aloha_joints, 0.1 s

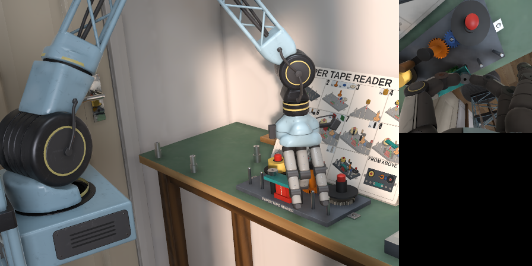R joints -21 33 -30 119 28 35 88, 622 -29 67, 0 0 -100, -43 -90 0, 17, tips 0 -22 156, 30 115 165, 0 18 159, -30 115 165. Torso joints 459. Base. Camera -125 -1006 621, 43 85 -32, 87 -48 -9
[-0.372, 0.572, -0.518, 2.072, 0.487, 0.616, 1.531, 0.11, 0.000, -0.022, 0.156, 0.030, 0.115, 0.165, 0.000, 0.018, 0.159, -0.030, 0.115, 0.165, 0.459, 0.000, 0.000, 0.000]

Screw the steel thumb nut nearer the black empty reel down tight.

[-0.433, 0.591, -0.596, 2.073, 0.557, 0.639, 1.775, 0.01, 0.000, -0.003, 0.146, 0.030, 0.107, 0.170, 0.000, -0.014, 0.138, -0.030, 0.107, 0.170, 0.459, 0.000, 0.000, 0.000]
